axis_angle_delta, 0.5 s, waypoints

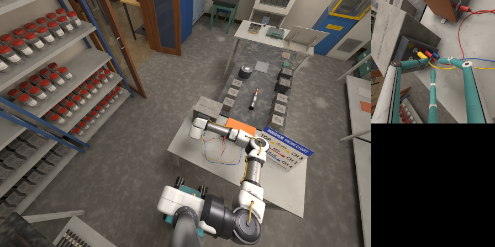R 580 59 171, 58 -8 -81, -81 11 -58, 31, tips 0 -22 199, 19 11 200, -19 11 200. Base. Camera 40 17 1196, 46 16 -87, 33 -94 0

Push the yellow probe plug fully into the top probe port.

position: 1.1 -0.2 0.6; rotation: -0.21 0.88 -0.43 0.1; gripper: 3.1; thumb: 0.0 -0.1 0.0; index: 0.0 0.0 0.0; middle: 0.1 0.0 0.0
base: 0.0 0.0 0.0
